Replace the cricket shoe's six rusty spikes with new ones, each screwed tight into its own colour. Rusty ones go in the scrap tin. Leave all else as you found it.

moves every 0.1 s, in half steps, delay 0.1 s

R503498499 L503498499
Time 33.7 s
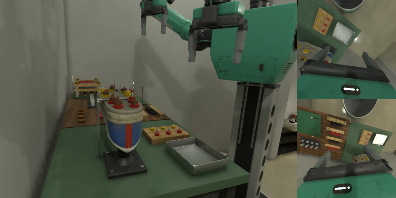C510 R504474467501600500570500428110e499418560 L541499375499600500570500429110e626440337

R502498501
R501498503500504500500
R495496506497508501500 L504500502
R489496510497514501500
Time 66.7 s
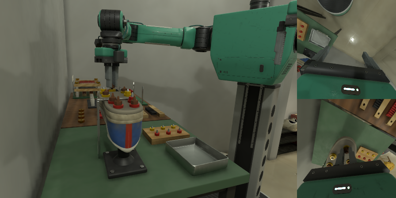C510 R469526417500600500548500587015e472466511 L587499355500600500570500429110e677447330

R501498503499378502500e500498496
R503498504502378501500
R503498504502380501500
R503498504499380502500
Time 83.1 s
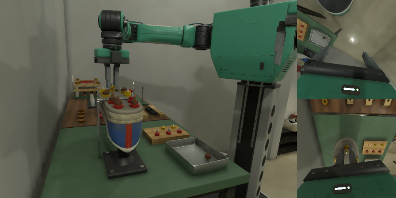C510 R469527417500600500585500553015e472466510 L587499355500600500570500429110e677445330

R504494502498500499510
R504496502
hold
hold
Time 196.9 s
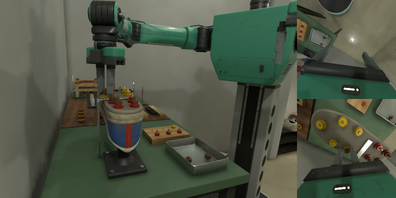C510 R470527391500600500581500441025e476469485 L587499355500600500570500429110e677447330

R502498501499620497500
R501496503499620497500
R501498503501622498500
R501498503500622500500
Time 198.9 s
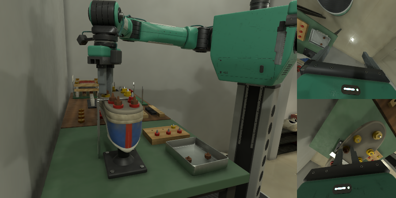C510 R470526391500600499538501592025e476466485 L587499355500600500570500429110e677447330

R501498503501586498500
R501498503500550500500
R501498503500518500475
R501498503500502500500
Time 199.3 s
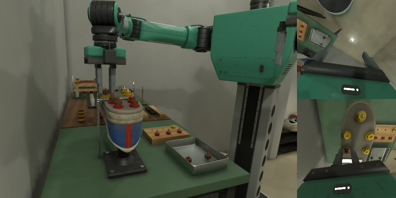C510 R470527391500600500585500553025e476465485 L587499355500600500570500429110e677447330

hold
hold
hold
hold
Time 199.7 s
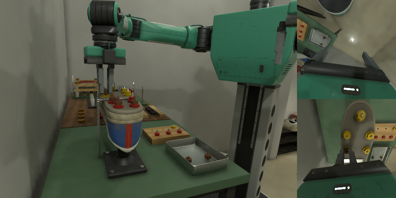C510 R470527391500600500585500552015e477465485 L587499355500600500570500429110e677447330

R503498504500450500500
R503498504499400502500
R503498504499378502500
R503498504502378501500
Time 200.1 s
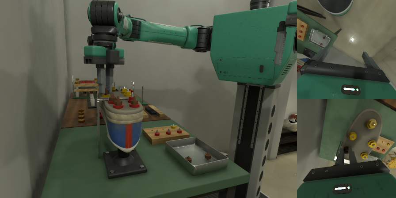C510 R470527391500600499553501585015e476466485 L587499355500600500570500429110e677447330

R503498504502376501500
R505498504499376502500e501502494
R505498504499378502500
R504498506501378503500
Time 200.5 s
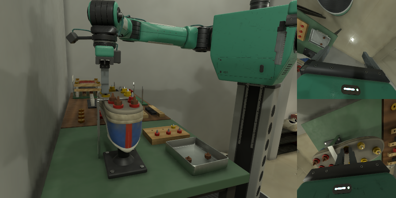C510 R470526390500600499467501594015e476466485 L587499355500600500570500429110e677447330

R504498506502376501500
R504498506502376501500
R503498508502376501500
R503498508502376501500
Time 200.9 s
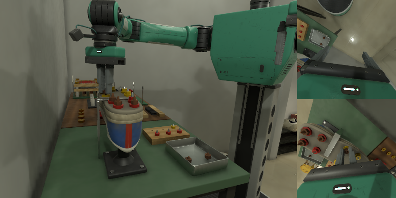C510 R470526390500600499406500533015e476467485 L587499355500600500570500429110e677447330

R501498507502378501500
R501498507502378501500e503498495
R501498507501378503500
R500498509501378503500
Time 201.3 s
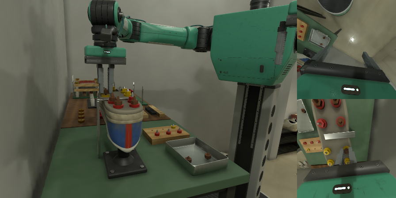C510 R470526390500600499415500447015e476467485 L587499355500600500570500429110e677447330

R498498508502378501500
R498498508502376501500
R499498506501378503500
R497498505499378502500
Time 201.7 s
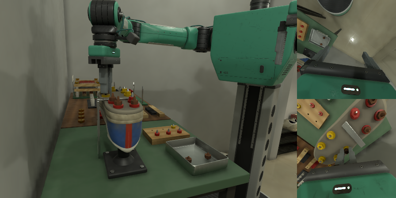C510 R470526390501600500489500401015e476468485 L587499355500600500570500429110e677447330

R497498505499376502500
R497498505499380502500
R498498504501394503500e503494495
R498498504499414502510
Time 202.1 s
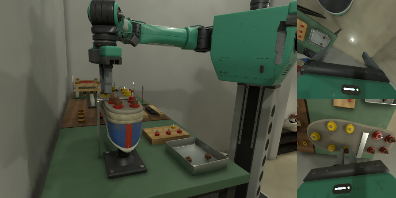C510 R470526391501600500569499428015e476469485 L587499355500600500570500429110e677447330

R498498504499450502500
R500498504499482502500
hold
R502498501
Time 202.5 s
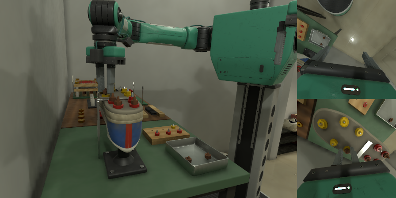C510 R470526391500600500588500453025e476468485 L587499355500600500570500429110e677447330

hold
hold
hold
R501498503500550500500
R501498503498600499500
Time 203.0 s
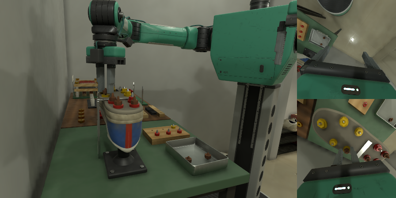C510 R470526391500600500588500452025e476468485 L587499355500600500570500429110e677447330

R501498503499620497500
R501498503499620497500
R501498503500620500500
R501498503500620500500
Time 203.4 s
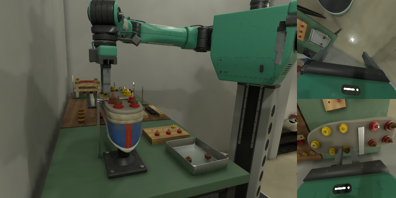C510 R470526391500600500527499404025e476468485 L587499355500600500570500429110e677447330

R501498503499620497500
R501498503499622497500e502496496
R501498503498622499500
R502498501500622500500
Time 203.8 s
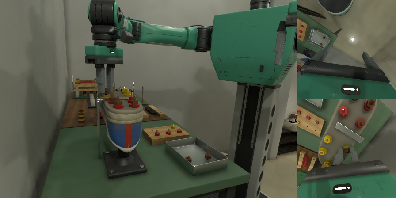C510 R470526391500600500442500419025e476468485 L587499355500600500570500429110e677447330

R501498503500620500500
R501498503498620499500
R501498503498622499500
R501498503499622497500
